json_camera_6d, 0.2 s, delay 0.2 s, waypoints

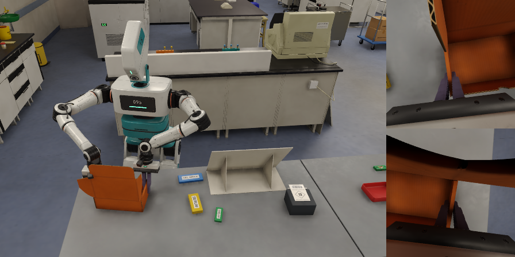R -483 337 1531, 0 84 55, -100 -5 7, 15. L -245 329 1546, -3 95 32, -100 -6 8, 9. Base. Camera 1164, 1 -83 -55
{"right": {"position": [-0.483, 0.337, 1.531], "rotation": [-0.087, 0.546, -0.833, -0.996, -0.052, 0.070], "gripper": 0.015}, "left": {"position": [-0.245, 0.329, 1.546], "rotation": [-0.093, 0.314, -0.945, -0.995, -0.061, 0.077], "gripper": 0.009}, "base": [0.000, 0.000, 0.000]}

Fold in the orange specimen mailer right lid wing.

{"right": {"position": [-0.493, 0.270, 1.487], "rotation": [-0.229, 0.521, -0.822, -0.973, -0.114, 0.199], "gripper": 0.022}, "left": {"position": [-0.245, 0.333, 1.548], "rotation": [-0.095, 0.315, -0.944, -0.995, -0.061, 0.079], "gripper": 0.006}, "base": [0.000, 0.000, 0.000]}
